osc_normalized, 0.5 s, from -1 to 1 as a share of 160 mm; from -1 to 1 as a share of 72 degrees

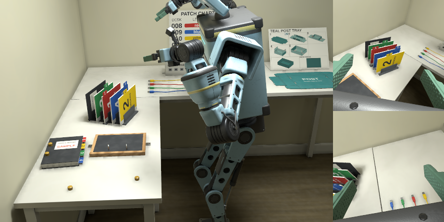R 323 -429 1308, 80 -8 -59, -7 -100 4, 110. L 322 286 1285, 54 -78 -32, -83 -55 -5, 110. Base. Camera 317 1637 1692, -1 -90 -43, -100 3 -2

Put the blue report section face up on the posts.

[0.119, 0.026, 0.006, 0.011, 0.039, 0.045, -0.35, 0.000, 0.000, 0.000, 0.000, 0.000, 0.000, -1.00, 0.000, -0.002, 0.000]
